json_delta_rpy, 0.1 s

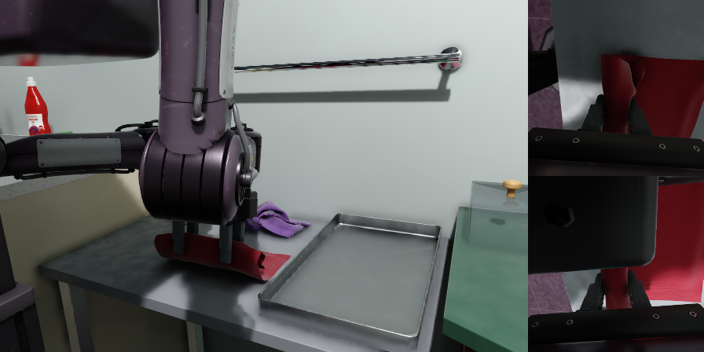R 337 -51 772, -19 1 -98, 98 -2 -19, 30. L 338 61 772, -18 1 -98, 98 -3 -18, 30. Base. Camera -257 -432 1104, 86 44 -25, 44 -90 -4

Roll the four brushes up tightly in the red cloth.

{"right": {"position": {"x": -0.1, "y": 0.1, "z": 0.4}, "grip": 0.24}, "left": {"position": {"x": -0.1, "y": 0.0, "z": 0.5}, "grip": 0.24}}
